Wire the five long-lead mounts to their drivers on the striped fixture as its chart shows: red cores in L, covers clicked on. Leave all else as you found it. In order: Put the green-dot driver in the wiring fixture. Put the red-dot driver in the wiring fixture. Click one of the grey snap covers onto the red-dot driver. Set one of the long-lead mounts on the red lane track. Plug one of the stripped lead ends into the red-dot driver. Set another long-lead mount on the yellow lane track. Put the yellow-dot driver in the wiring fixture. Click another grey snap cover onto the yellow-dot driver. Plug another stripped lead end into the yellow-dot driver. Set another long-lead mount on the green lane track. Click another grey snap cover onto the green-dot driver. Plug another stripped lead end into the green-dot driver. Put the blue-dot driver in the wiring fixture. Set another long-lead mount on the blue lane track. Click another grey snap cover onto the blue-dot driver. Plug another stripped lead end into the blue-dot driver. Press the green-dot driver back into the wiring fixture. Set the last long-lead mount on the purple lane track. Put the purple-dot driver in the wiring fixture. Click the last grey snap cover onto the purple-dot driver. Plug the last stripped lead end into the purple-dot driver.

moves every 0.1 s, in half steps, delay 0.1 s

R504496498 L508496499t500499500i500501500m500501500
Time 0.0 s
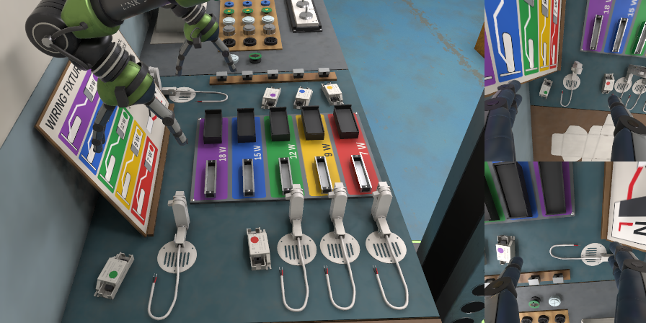C544 R469653507500600500400500499126t500425646i512574647m488574647e532568491 L449620395500600500600500501126t500575645i512426647m488426647e508525383

L508500494501504502500t500491500i500509500m500509500
L507506492501508502500t500488500i500512500m500512500
L504514485502518504500t500489500i500511500m500511500
L505514487502518504500t500489500i500511500m500511500
Lt500489500i500511500m500511500
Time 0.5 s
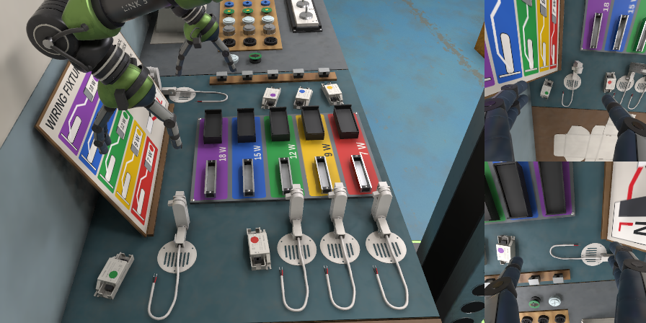C544 R469653507500600500400500499126t500425646i512574647m488574647e532568491 L449622394499600500600501497110t500564646i512437647m488437647e509527382

L506500495t500489500i500511500m500511500
L507498497t500489500i500511500m500511500
Lt500496500i500503500m500503500
Lt500484499i500512500m500512500
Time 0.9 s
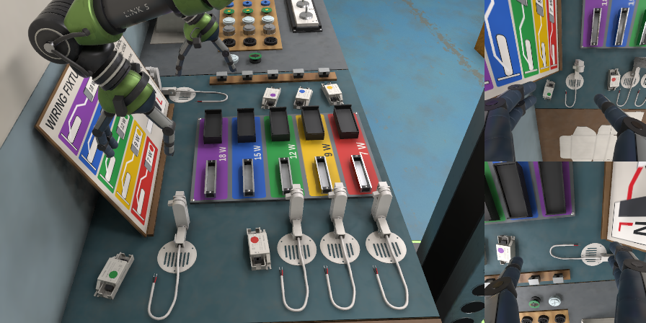C544 R469653507500600500400500499126t500425646i512574647m488574647e532568491 L448623393498600501600502491085t500552646i512450647m488450647e509528382

Lt500498500i500501500m500501500
Lt500486498i500512499m500512499
Lt500505500i500498500m500498500
hold
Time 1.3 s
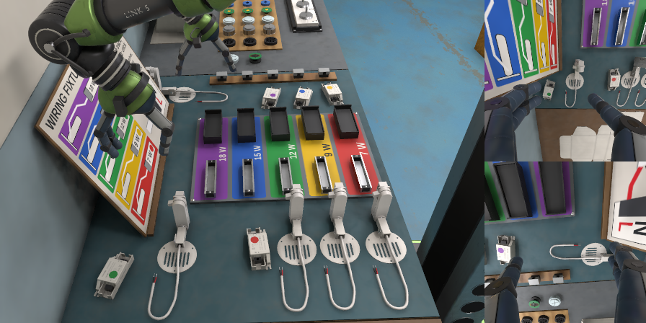C544 R469653507500600500400500499126t500425646i512574647m488574647e532568491 L448623393498600501600502491069t500543646i512456647m488456647e509529382

hold
hold
hold
L507498497501502502500
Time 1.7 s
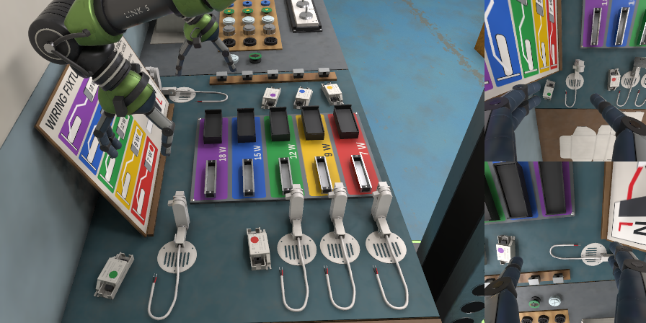C544 R469653507500600500400500499126t500425646i512574647m488574647e532568491 L448623393498600501600502491075t500547646i512455647m488455647e509529382

L502506495502508505500
L495516489504516509500
L491528484506526513500
L486536480507538515500e530572489
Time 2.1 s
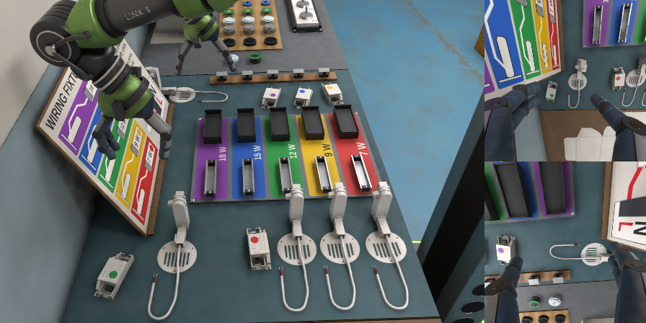C544 R469653507500600500400500499126t500425646i512574647m488574647e532568491 L447625393495600502599505486076t500547646i512454647m488454647e509529382

L486542474506546517500e540590486
L492546468505554520500e546608486
L501546462504560518500e554604484
L510542460501564517500e561602484
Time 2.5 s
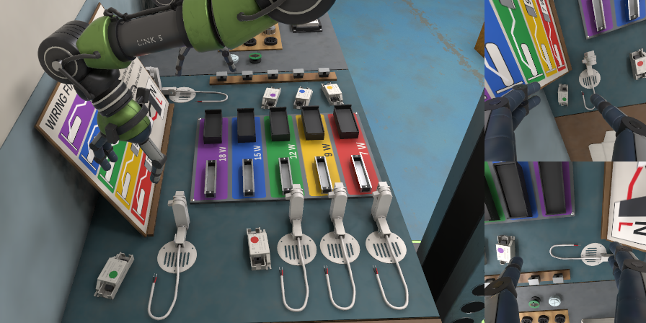C544 R469653507500600500400500499126t500425646i512574647m488574647e532568491 L444633389488599509591515460076t500547646i512454647m488454647e515543380

L520536456498566514500
L529530452494564511500
L537524450493560508500
L542518452489554505500
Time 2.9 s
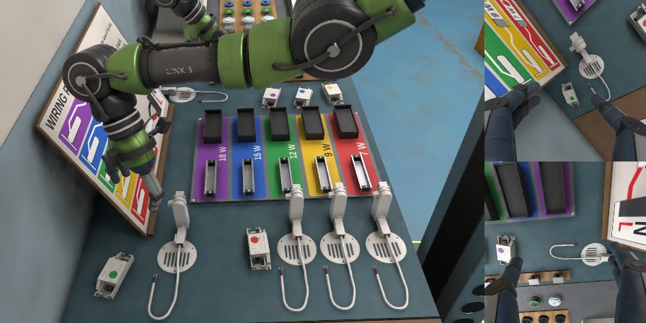C544 R469653507500600500400500499126t500425646i512574647m488574647e532568491 L446639381485598513568520430076t500547646i512454647m488454647e526561377

L544512456490546502500
L541506464490536502500
L533502472492526501500
L522500481494516501500
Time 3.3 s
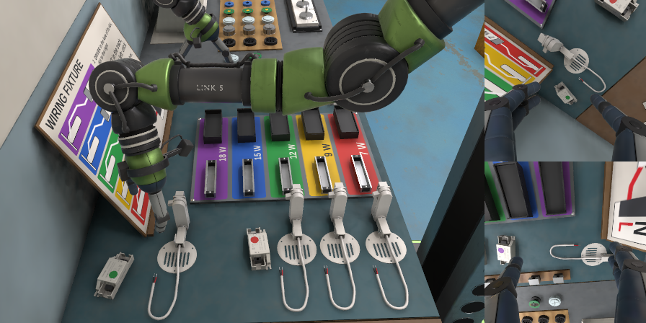C544 R469653507500600500400500499126t500425646i512574647m488574647e532568491 L453642374486598512547517414076t500547646i512454647m488454647e537572374

hold
hold
hold
hold
hold
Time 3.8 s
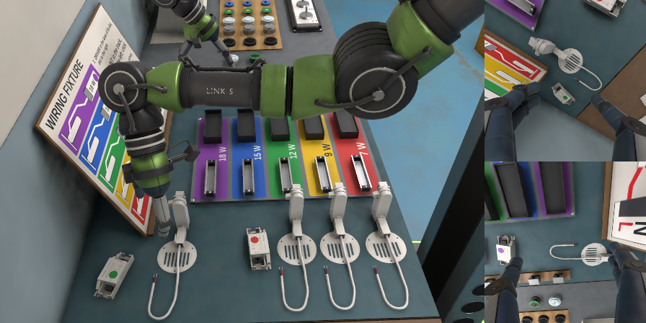C544 R469653507500600500400500499126t500425646i512574647m488574647e532568491 L455642373487599510543515411076t500547646i512454647m488454647e541575374

hold
L506496499
hold
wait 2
L504498498
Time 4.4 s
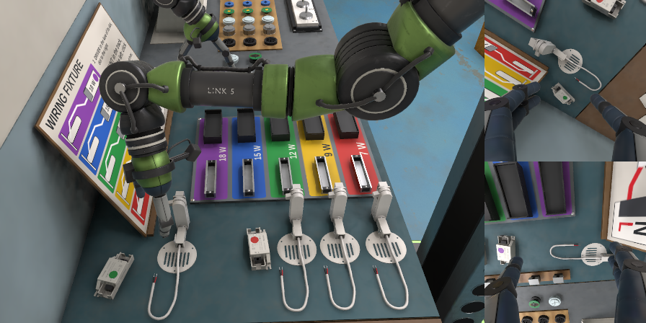C544 R469653507500600500400500499126t500425646i512574647m488574647e532568491 L455642373487599510543515411076t500547646i512454647m488454647e541575374

L510500493
L519502483501498502500
L545506460500492504500
L573510438500486509500
L601510417499480513500
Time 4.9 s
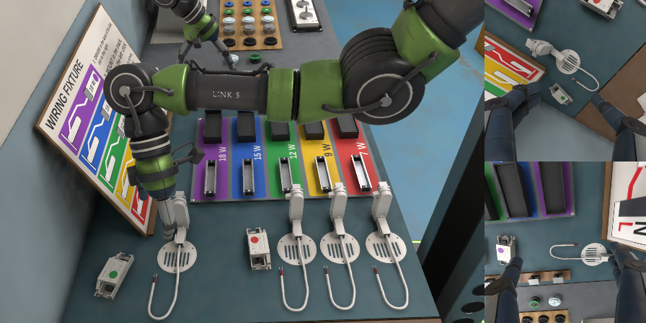C544 R469653507500600500400500499126t500425646i512574647m488574647e532568491 L458642370486598510544516412076t500547646i512454647m488454647e545578373

L620508406500478515500
L631506401500476515500
L632504403498476516500
L624502411498478516500
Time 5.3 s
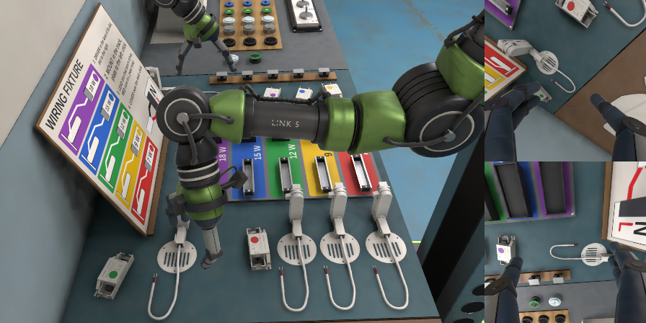C544 R469653507500600500400500499126t500425646i512574647m488574647e532568491 L476644356477597508553520417076t500547646i512454647m488454647e566589367

L612502423498480514500
L584500444499484512500
L555500466
L527498483
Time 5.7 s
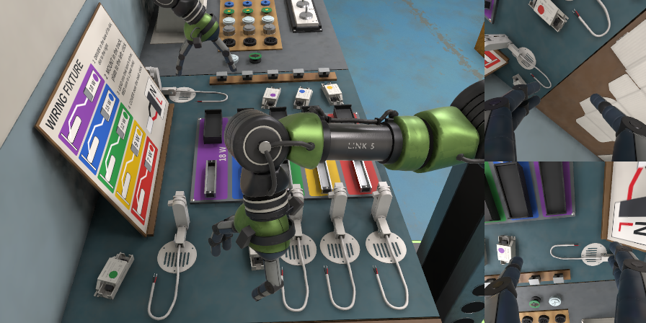C544 R469653507500600500400500499126t500425646i512574647m488574647e532567491 L494644342468594504560524424076t500547646i512454647m488454647e587594366

L512498492498498501500
hold
hold
L503500501
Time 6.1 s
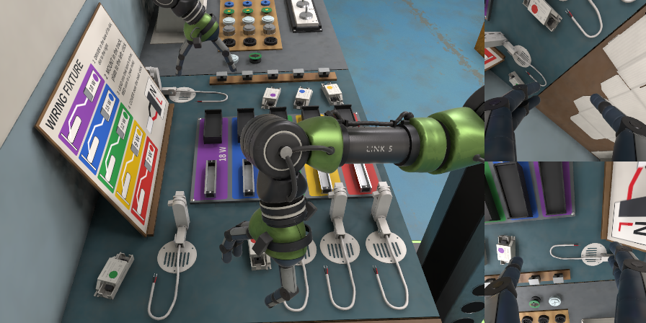C544 R469653507500600500400500499126t500425646i512574647m488574647e532567491 L497644340466594503562525425076t500547646i512454647m488454647e590594367

hold
B501499496
B505498483
B509495466
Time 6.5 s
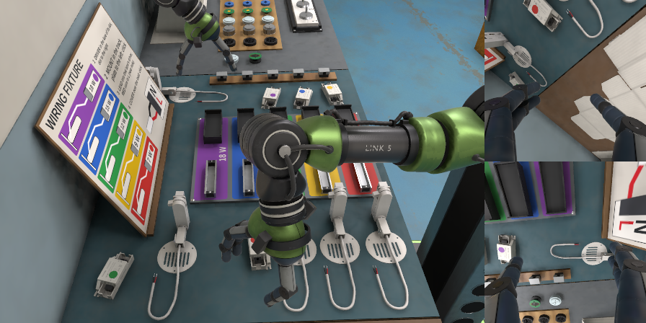C544 R470652508500600500400500500126t500425646i512574647m488574647e532567492 L496644341466594503561525425076t500547646i512454647m488454647e590594367

B513493451
B516491441
B518490435
B518489435
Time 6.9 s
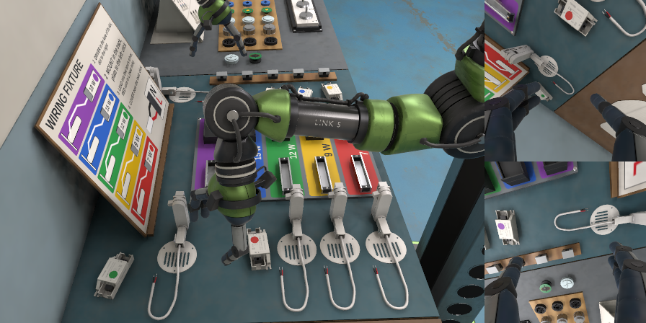C544 R479653534500600500401500515126t500425646i512574647m488574647e536567506 L479644364467594509549525416076t500547646i512454647m488454647e577594374

B516490441
B512493453
B508495468
B504498485
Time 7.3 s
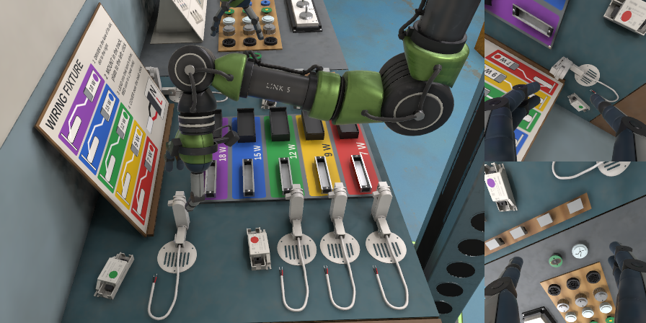C544 R492653559500600499405500531126t500425646i512574647m488574647e546568522 L465644392469594513535524409076t500547646i512454647m488454647e563594386

hold
hold
hold
hold
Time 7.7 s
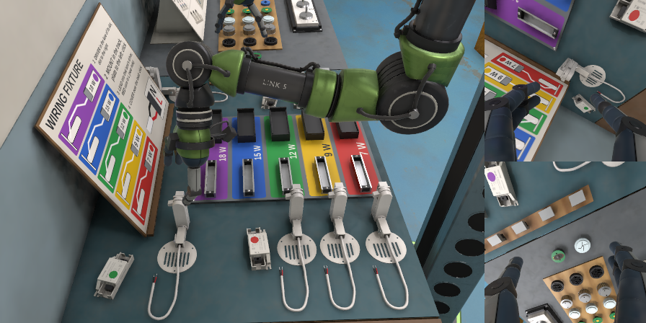C544 R494653560500600500405500532126t500425646i512574647m488574647e547568525 L464644393469594514533525409076t500547646i512454647m488454647e561594388

hold
R503500501
L502498499
hold
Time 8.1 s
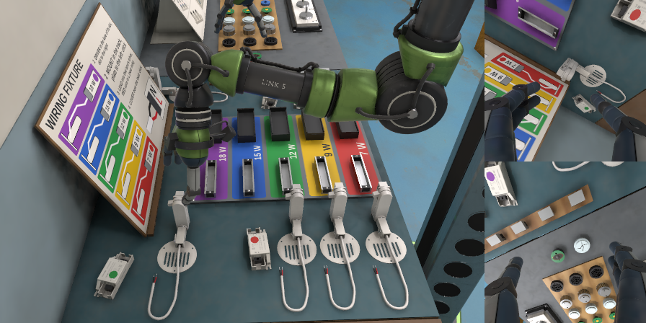C544 R494653561500600500405500532126t500425646i512574647m488574647e547567525 L464644394469594514533524409076t500547646i512454647m488454647e561594388

hold
hold
hold
hold
R501502497503496501500t500507500i500493500m500493500 L501500497501496502500
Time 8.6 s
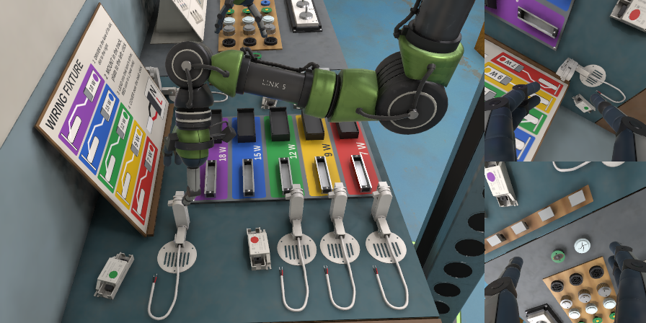C544 R494653560500600500405500532126t500425646i512574647m488574647e547567525 L464644393469594514533525409076t500547646i512454647m488454647e561594388

R499508494510490502500t500512500i500488500m500488500 L498504495503488503500
R494522487522474505500t500511500i500489500m500489500 L492510486510470507500
R490534478536458508500t500511499i500490499m500490499 L486516478516450510500
R488542473548446509500t500511500i500489500m500489500 L482520471520434515500
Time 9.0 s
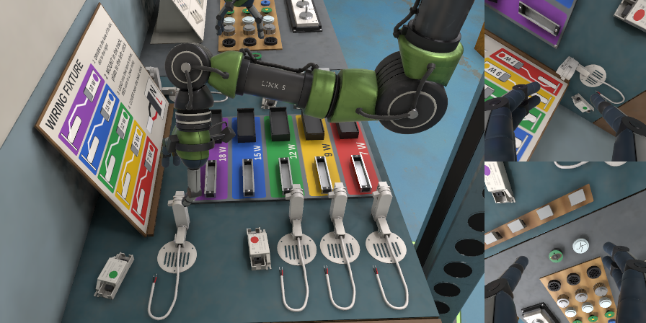C544 R493654560499600505404498527111t500435646i512563647m488563647e548570522 L463645393467593514539527412076t500547646i512454647m488454647e560594388

R488544468554438513500t500511500i500489500m500489500 L478524466521424517500
R490542469558432516500t500512500i500488500m500488500 L477526464523420518500
R495538469558430516500t500511500i500489500m500489500 L475524465523416518500
R499534470557428518500t500511500i500489500m500489500 L477524464523416516500
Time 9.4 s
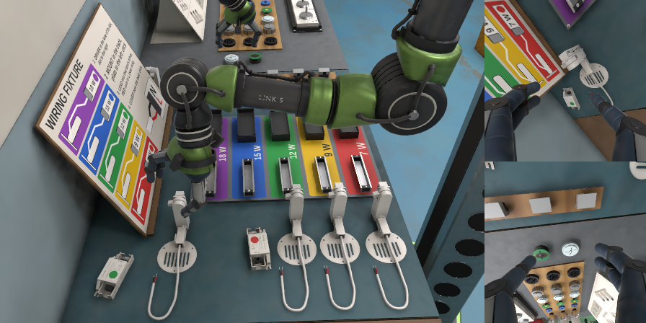C544 R490662556487594530401489491086t500448646i512551647m488551647e557580509 L459649388454588508567541438076t500547646i512454647m488454647e560594387

R502530471555428519500t500501500i500499500m500499500 L476522467523416516500
R505526473553426520500t500509499i500493499m500493499 L478522466522416514500
R508522474550424519500t500503500i500497500m500497500 L478522466524416513500
R510518474546422519500t500505500i500495500m500495500 L475520465524416513500
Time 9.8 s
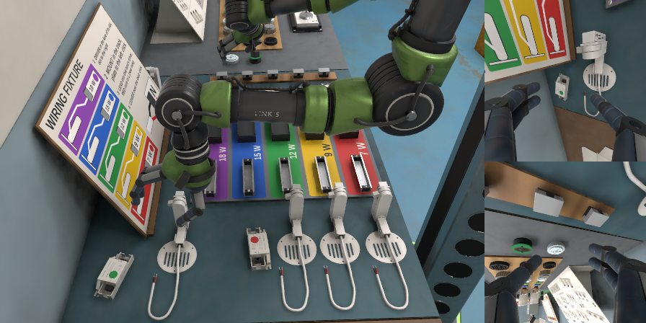C544 R489667552461579548415489449070t500456646i512543647m488543647e574589498 L454653382445583494583554482076t500547646i512454647m488454647e557594387

R512514473543420518500t500506500i500495500m500495500 L476520467524416513500
R512510468538416516500t500519496i500486498m500486498 L476520467524416513500
R515508465533414514500t500506499i500496499m500496499 L476518467524416513500
R518506457524410509500t500496500i500502500m500502500 L476516467524414513500
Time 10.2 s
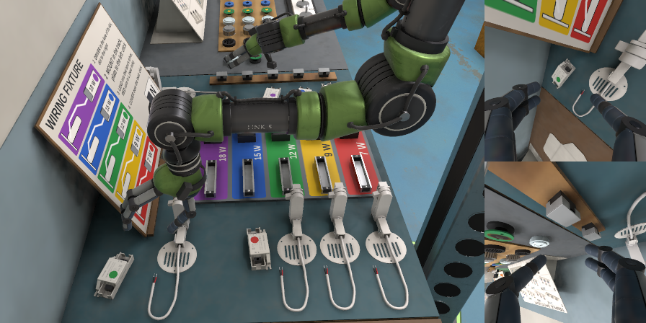C544 R490669548434562541447500415053t500466645i512535646m488535646e592594494 L450656376445581478575559529076t500547646i512454647m488454647e553593386

R520506452514410502500i500506501m500506501 L478516466525414511500
R522502446507408497500t500493501 L477516469525416511500
R525500443501408493500 L479516468526416510500
R526496442499408492500 L477514469526416510500
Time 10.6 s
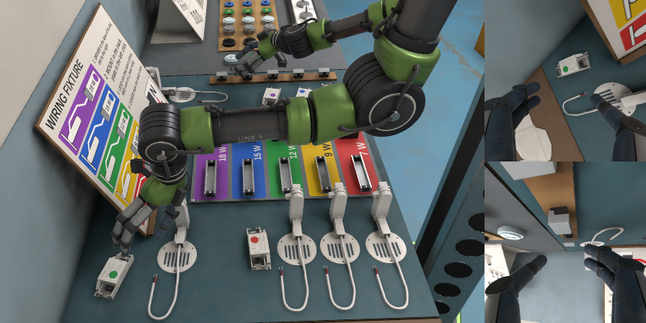C544 R492670540419558509496509401057t500463645i512536646m488536646e605594491 L446659370454581464546556569076t500547646i512454647m488454647e548592385

R528492441497410493500 L477514469526416510500
R530486445497412493500 L476512471526416510500
R530484449499414492500 L478512475527418512500
R532484455501414487500 L478512479527418512500
